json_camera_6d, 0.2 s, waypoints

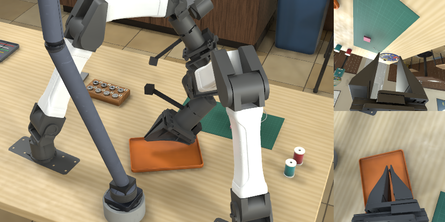R -49 69 1488, -63 65 42, -8 -60 80, 6. L 96 -105 1607, 55 71 44, 8 -57 82, 43. Camera 1007, 0 -79 -61
{"right": {"position": [-0.049, 0.069, 1.488], "rotation": [-0.769, -0.472, -0.430, -0.081, -0.596, 0.799], "gripper": 0.006}, "left": {"position": [0.096, -0.105, 1.607], "rotation": [-0.833, 0.415, 0.366, 0.078, -0.567, 0.820], "gripper": 0.043}}

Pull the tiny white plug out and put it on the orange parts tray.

{"right": {"position": [-0.051, 0.078, 1.496], "rotation": [-0.769, -0.473, -0.430, -0.082, -0.594, 0.800], "gripper": 0.004}, "left": {"position": [0.096, -0.105, 1.607], "rotation": [-0.833, 0.415, 0.367, 0.078, -0.567, 0.820], "gripper": 0.033}}
